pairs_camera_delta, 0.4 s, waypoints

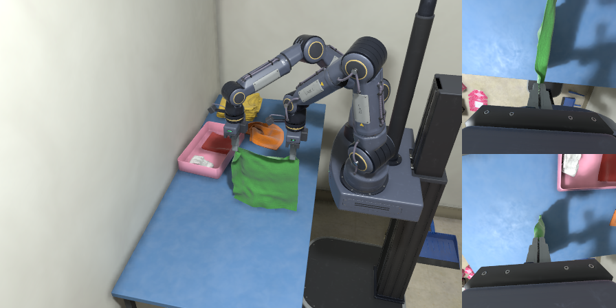R 17 -26 1513, 3 80 60, 33 -58 75, 1. L 221 6 1464, 3 80 60, 23 -59 77, 2. Base. Camera 1159, -3 -80 -60

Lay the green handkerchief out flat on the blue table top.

R: position x=+37 y=+10 z=+157 rotation rx=-9.7 ry=-2.1 rz=+2.8 grip=-1 | L: position x=+37 y=+10 z=+157 rotation rx=-10.2 ry=-1.4 rz=+2.3 grip=-2 | base forward=+0 left=+0 turn_left=+0.0
